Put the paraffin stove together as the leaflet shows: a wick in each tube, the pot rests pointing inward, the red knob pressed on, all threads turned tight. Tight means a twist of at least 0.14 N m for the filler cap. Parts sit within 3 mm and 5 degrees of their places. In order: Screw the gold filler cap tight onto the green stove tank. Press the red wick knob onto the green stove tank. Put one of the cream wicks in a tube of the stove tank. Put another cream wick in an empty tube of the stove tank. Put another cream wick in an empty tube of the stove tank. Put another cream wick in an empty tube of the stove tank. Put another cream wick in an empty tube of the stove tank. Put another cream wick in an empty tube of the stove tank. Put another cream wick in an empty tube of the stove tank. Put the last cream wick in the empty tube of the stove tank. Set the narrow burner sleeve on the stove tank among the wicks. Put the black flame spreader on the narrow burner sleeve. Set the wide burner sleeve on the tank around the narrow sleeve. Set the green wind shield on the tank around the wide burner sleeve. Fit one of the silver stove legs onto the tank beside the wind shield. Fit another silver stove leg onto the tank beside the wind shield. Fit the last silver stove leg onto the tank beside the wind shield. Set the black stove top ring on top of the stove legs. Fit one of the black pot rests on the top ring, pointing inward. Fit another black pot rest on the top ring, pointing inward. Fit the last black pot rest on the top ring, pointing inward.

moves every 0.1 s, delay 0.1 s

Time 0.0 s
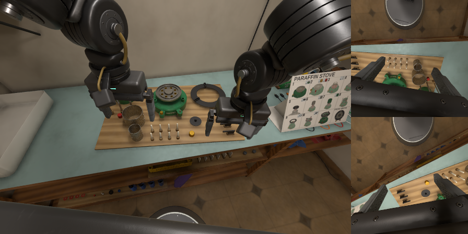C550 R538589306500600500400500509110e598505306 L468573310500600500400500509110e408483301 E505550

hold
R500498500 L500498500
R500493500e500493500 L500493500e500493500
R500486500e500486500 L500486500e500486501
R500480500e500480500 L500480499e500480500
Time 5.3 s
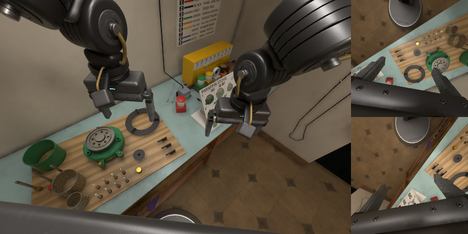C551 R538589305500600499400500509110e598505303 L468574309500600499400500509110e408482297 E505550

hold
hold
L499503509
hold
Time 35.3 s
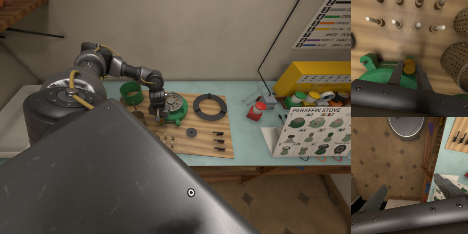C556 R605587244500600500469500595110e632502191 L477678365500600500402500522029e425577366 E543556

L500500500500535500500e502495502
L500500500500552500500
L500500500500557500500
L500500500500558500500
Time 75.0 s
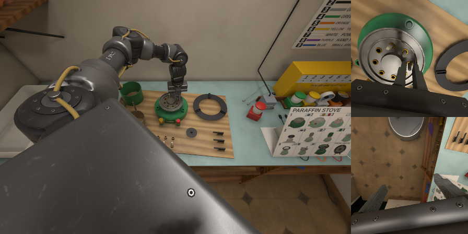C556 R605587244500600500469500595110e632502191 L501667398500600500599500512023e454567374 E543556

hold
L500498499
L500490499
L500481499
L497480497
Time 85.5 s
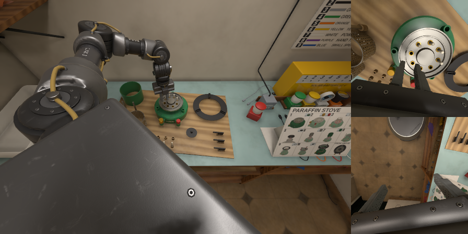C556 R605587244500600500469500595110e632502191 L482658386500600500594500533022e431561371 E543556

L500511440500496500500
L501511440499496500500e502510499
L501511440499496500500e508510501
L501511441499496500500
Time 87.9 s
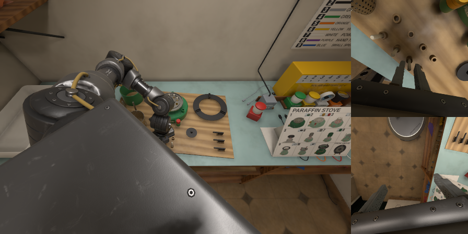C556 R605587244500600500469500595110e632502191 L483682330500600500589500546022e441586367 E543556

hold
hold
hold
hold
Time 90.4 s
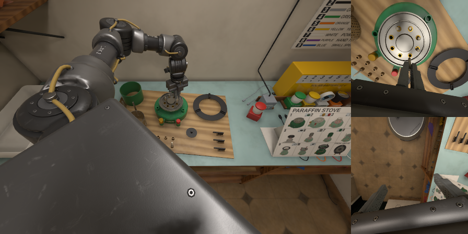C556 R605587244500600500469500595110e632502191 L501654390500600500589500545006e447561374 E543556

hold
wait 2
L500500499
L499502500
L499505500
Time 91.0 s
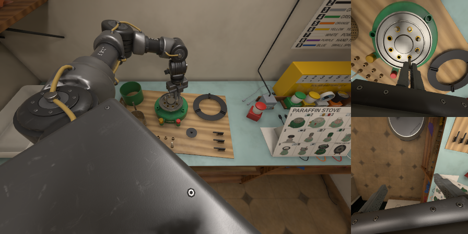C556 R605587244500600500469500595110e632502191 L501656390500600500589500545006e448562374 E543556

L500506500
L500506500
L500506500
L500505499
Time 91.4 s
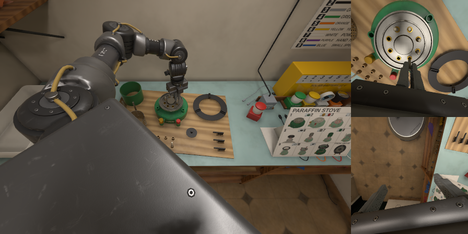C556 R605587244500600500469500595110e632502191 L501658390500600500589500545006e448563374 E543556

L500505499
L500506500
L500506500
L500505500
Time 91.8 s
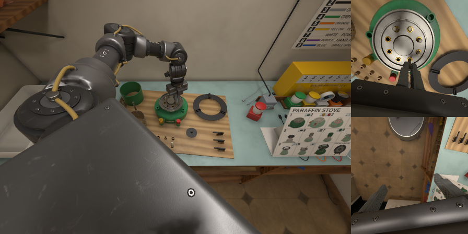C556 R605587244500600500469500595110e632502191 L501661390500600500589500545006e449565374 E543556

L500505500
L500506500
L500506500
L500506500
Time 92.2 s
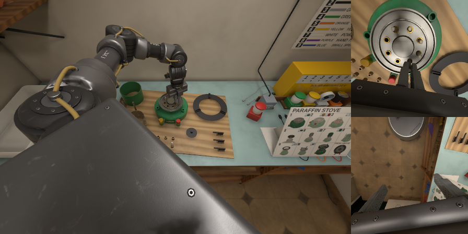C556 R605587244500600500469500595110e632502191 L500663390500600500589500545006e449566374 E543556

L500505500
L500505500
L500506500
L500505499
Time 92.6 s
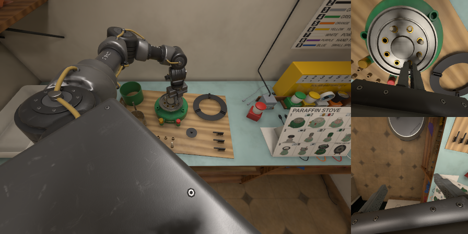C556 R605587244500600500469500595110e632502191 L501666390500600500589500545006e450568373 E543556

L500503499
hold
hold
L500500500500500500516
hold
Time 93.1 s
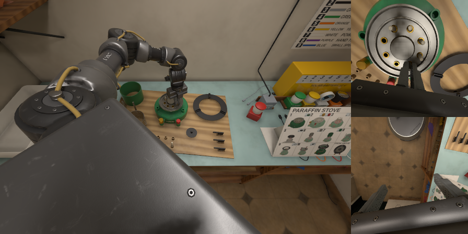C556 R605587244500600500469500595110e632502191 L501667390500600500589500545006e450568373 E543556

hold
hold
L500497500
L500487500
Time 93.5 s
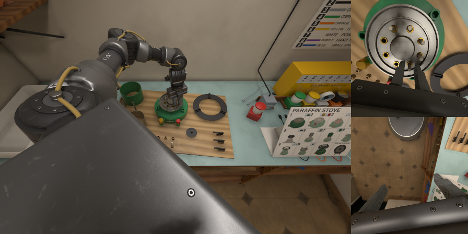C556 R605587244500600500469500595110e632502191 L501667390500600500589500545022e450568373 E543556

L500477499
L499475493
L498479485500499500500
L496491472500497500500
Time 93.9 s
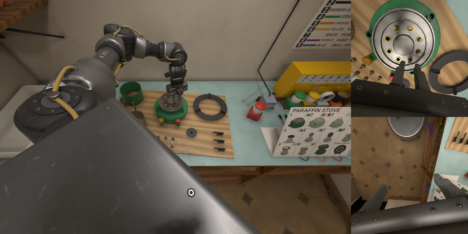C556 R605587244500600500469500595110e632502191 L500658388500600500589500546022e447564374 E543556

L496502459499496500500e490501499
L494509448499496500500e493507498
L493511442500496500500e496509498
L493513438500495500500
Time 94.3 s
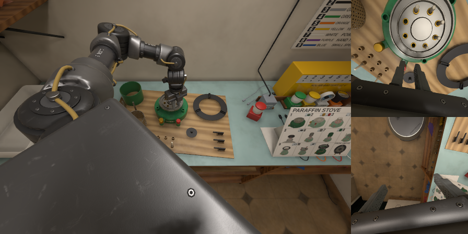C556 R605587244500600500469500595110e632502191 L498659370500600500586500551022e443566373 E543556

L494513438499495500500
L493513437499495500500
L493514440499495500500e522516498
L495516449499496500500e526514498
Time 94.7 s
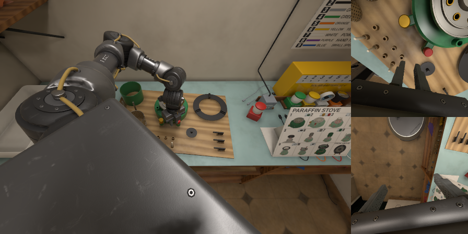C556 R605587244500600500469500595110e632502191 L496664347500600501583499556022e446571372 E543556

L496517462499497500500e523516495
L497521476
L498522488500499500500
L498514496
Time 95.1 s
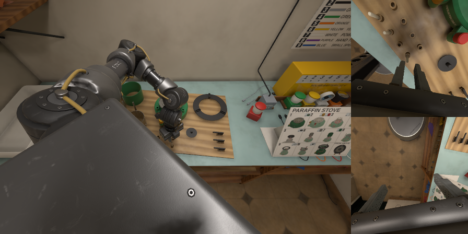C556 R605587244500600500469500595110e632502191 L494673329500600500580500560022e455581370 E543556

hold
L500500500
hold
hold
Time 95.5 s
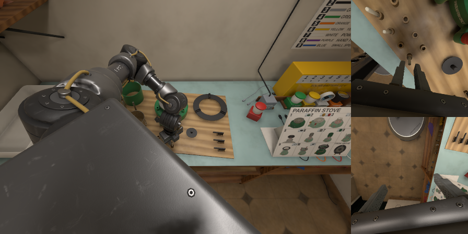C556 R605587244500600500469500595110e632502191 L494675329500600500580500560022e455582370 E543556

L500501500
L500506500
L500511500
L500513500
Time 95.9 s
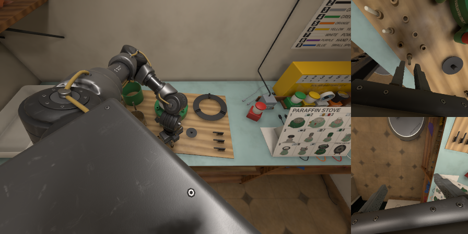C556 R605587244500600500469500595110e632502191 L494676329500600500580500560022e455582370 E543556

L500512500
L500509500
L500505500500500500478
L500502500
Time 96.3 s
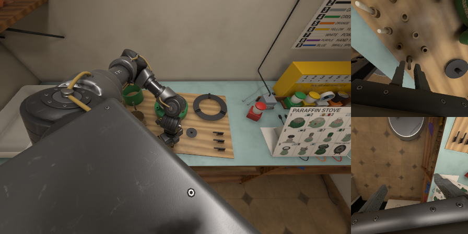C556 R605587244500600500469500595110e632502191 L494681329500600500580500560022e454586368 E543556

hold
hold
L500498500
L500489500
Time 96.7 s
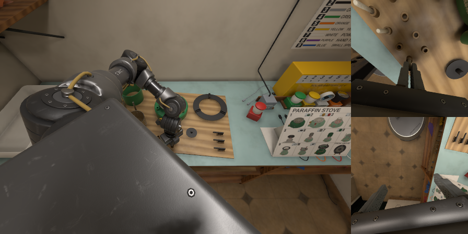C556 R605587244500600500469500595110e632502191 L494682329500600500580500560007e455586368 E543556

L500479501
L499469504
L498464511
L495468523
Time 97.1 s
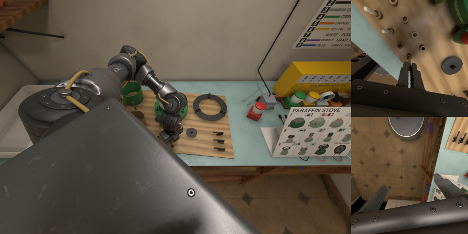C556 R605587244500600500469500595110e632502191 L494674329500600500580499560007e454581370 E543556

L493476535
L491482547e465472504
L490485554
L489486555
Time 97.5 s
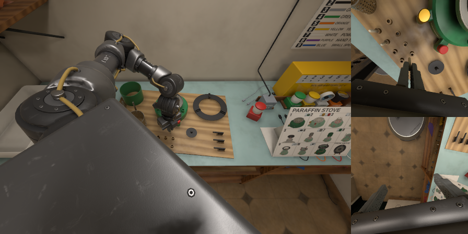C556 R605587244500600500469500595110e632502191 L491662344500600500580500560007e444569373 E543556

L489486556
L489486556
L489486556
L489487554
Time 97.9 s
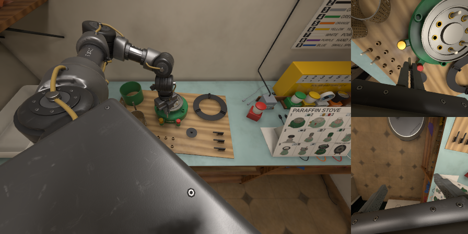C556 R605587244500600500469500595110e632502191 L486656367500600500580500560007e432561372 E543556

L490488550
L492492540e501491501
L495498528
L498507516
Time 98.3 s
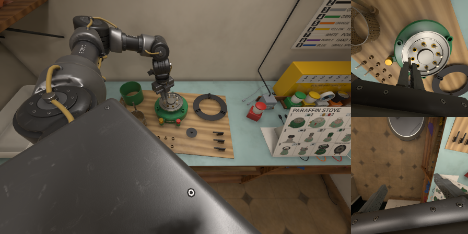C556 R605587244500600500469500595110e632502191 L482652388500600500580500560007e430558371 E543556

L499514507
L499511502
hold
hold
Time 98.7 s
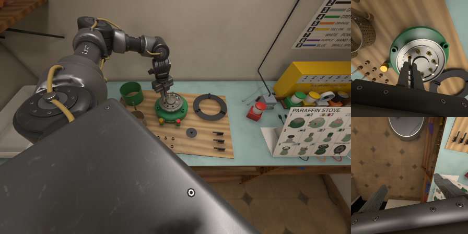C556 R605587244500600500469500595110e632502191 L481656392500600500580500560007e431559372 E543556

hold
L500500500
L500502500
L500504499
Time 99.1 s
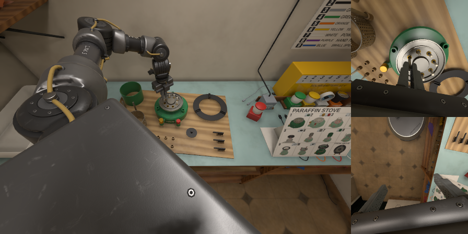C556 R605587244500600500469500595110e632502191 L481656392500600500580500560007e431559372 E543556

L500505499
L500506500
L500506500
L500505500
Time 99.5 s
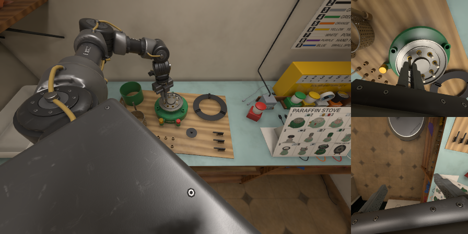C556 R605587244500600500469500595110e632502191 L481658392500600500580500560007e432560372 E543556

L500505500
L500506500
L500506499
L500506499
